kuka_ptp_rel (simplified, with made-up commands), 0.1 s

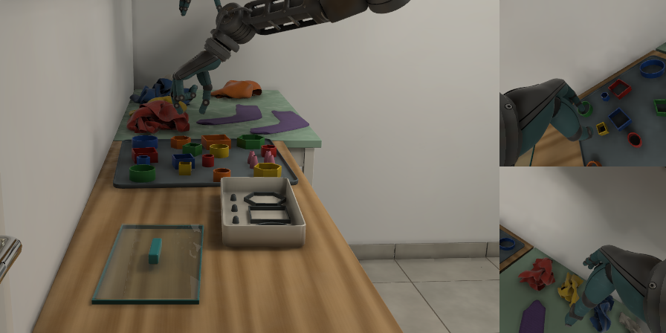R joints 48 86 -61 138 -135 61 -118, 432 -299 349, 1 1 -100, 100 0 1, 96, tips 15 -12 123, 21 106 124, 4 106 125, -13 107 122. L joints 16 62 -47 111 22 -53 59, 480 308 159, -1 0 -100, -100 -6 1, 22, tips 16 -20 124, 16 -71 125, 6 -43 73, -10 -40 65. Torso joints 544. Base. Camera 508 1805 447, -11 -96 -27, -99 11 2

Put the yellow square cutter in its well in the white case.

L: PTP_REL {A1 -0.48, A2 -1.58, A3 -0.31, A4 -2.45, A5 -1.56, A6 1.37, A7 0.36}
L: GRIP(31.6)
